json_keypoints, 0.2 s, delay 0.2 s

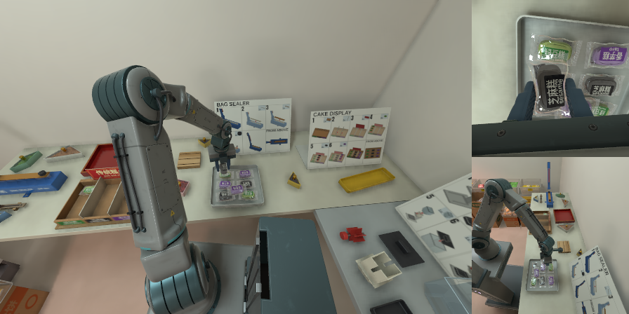R 26 -453 109, 0 1 -100, -95 -31 0, 38. Base. Head -86 46. Camera -71 69 723, 5 -69 -72, -100 -7 0
{"arm": {"points": [26.7, -453.8, 229.1, 53.7, -444.3, 109.1, -1.2, -462.0, 109.2]}, "base": [0.0, 0.0, 0.000], "head": [-1.498, 0.800]}

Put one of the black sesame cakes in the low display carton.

{"arm": {"points": [110.4, -432.8, 278.9, 143.0, -431.9, 160.0, 86.6, -433.6, 158.0]}}
